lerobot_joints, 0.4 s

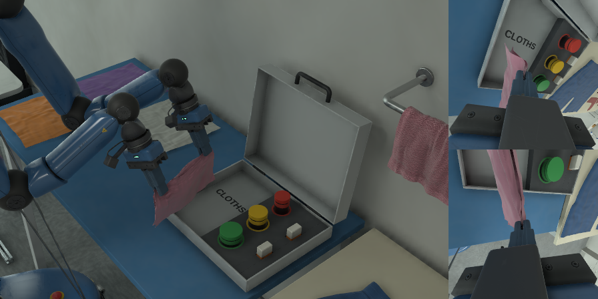R joints -36 22 104 -22 -110 -44, 532 15 175, 39 -15 -91, 85 -32 42, 3. L joints 1 20 107 9 -104 72, 599 192 175, 39 -15 -91, 85 -32 42, 3. Torso joints 661. Base. Camera 939 -1088 1198, -17 77 -61, 98 22 0
{"right_j1.pos": -35.9, "right_j2.pos": 22.0, "right_j3.pos": 103.9, "right_j4.pos": -22.0, "right_j5.pos": -110.0, "right_j6.pos": -44.1, "right_grip.pos": 3, "left_j1.pos": 1.3, "left_j2.pos": 19.7, "left_j3.pos": 107.5, "left_j4.pos": 9.5, "left_j5.pos": -104.0, "left_j6.pos": 72.4, "left_grip.pos": 3, "t1.pos": 660.7, "forward.pos": 0.0, "left.pos": 0.0, "turn_left.pos": 0.0}

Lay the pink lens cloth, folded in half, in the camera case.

{"right_j1.pos": -36.0, "right_j2.pos": 29.0, "right_j3.pos": 91.8, "right_j4.pos": -23.4, "right_j5.pos": -107.3, "right_j6.pos": -36.4, "right_grip.pos": 4, "left_j1.pos": 3.6, "left_j2.pos": 28.3, "left_j3.pos": 93.2, "left_j4.pos": 12.8, "left_j5.pos": -99.7, "left_j6.pos": 63.7, "left_grip.pos": 4, "t1.pos": 660.7, "forward.pos": 0.0, "left.pos": -0.1, "turn_left.pos": 0.0}
